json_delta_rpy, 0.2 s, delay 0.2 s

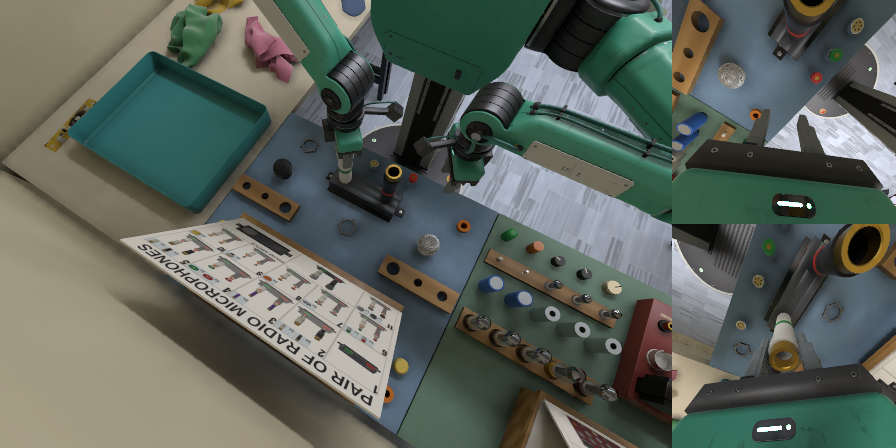R 418 -54 151, 1 -1 -100, 75 66 0, 39. L 351 170 146, 0 0 -100, -86 -51 0, 40. Base. Camera 735 149 745, -26 -21 -94, -54 84 -4

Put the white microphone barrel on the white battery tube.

{"right": {"position": {"x": 0.4, "y": -0.1, "z": -0.1}, "rotation": {"roll": 0.2, "pitch": 0.2, "yaw": -10.3}, "grip": 0.48}, "left": {"position": {"x": -0.1, "y": 0.3, "z": 0.0}}}
